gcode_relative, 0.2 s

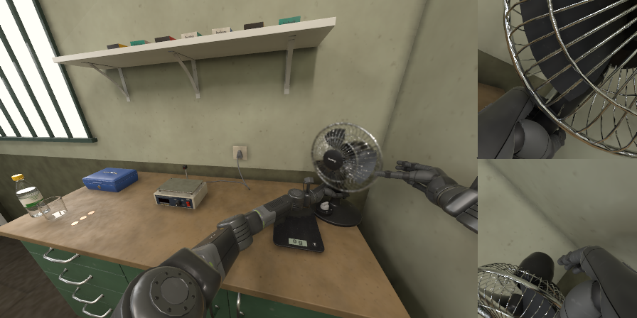R 675 211 281, 13 98 -12, 99 -13 1, 96, tips 15 -12 123, 21 106 124, 4 106 125, -13 107 122, -28 104 102. L 744 334 95, 57 -80 -15, -82 -55 -17, 0, tips 16 -46 121, 21 -59 124, 4 -53 123, -12 -55 120, -27 -64 109. Camera 72 82 507, 48 80 -37, 85 -53 -5

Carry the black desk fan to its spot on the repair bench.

T1 G91 G1 X3.8 Y26.3 Z-3.8 A0.3 B0.2 C-0.2 S96.0
T2 G91 G1 X-4.1 Y5.2 Z-1.4
T2 M100 (thumb) 0.2 2.3 0.6
T2 M100 (index) 0.1 -3.5 0.4
T2 M100 (middle) 0.0 -1.9 -0.2
T2 M100 (ring) 0.0 -2.8 0.0
T2 M100 (little) -0.1 -3.6 0.2
